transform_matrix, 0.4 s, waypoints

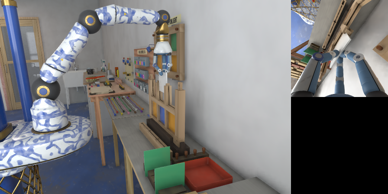R 593 2 1156, 0 1 -100, 100 1 0, 0, tips 0 -10 146, 5 4 145, -5 4 146. Base. Camera 231 -914 1263, 27 94 -22, 96 -29 -4
matrix: -0.007 1.000 0.003 0.593 1.000 0.007 0.009 0.002 0.009 0.004 -1.000 1.156; gripper: 0.000; thumb: 0.000 -0.010 0.146; index: 0.005 0.004 0.145; middle: -0.005 0.004 0.146
base: 0.000 0.000 0.000

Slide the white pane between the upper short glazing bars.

matrix: -0.007 1.000 0.005 0.594 1.000 0.007 0.000 0.003 0.000 0.005 -1.000 1.106; gripper: 0.038; thumb: 0.000 0.019 0.125; index: -0.027 -0.016 0.113; middle: 0.028 -0.016 0.113
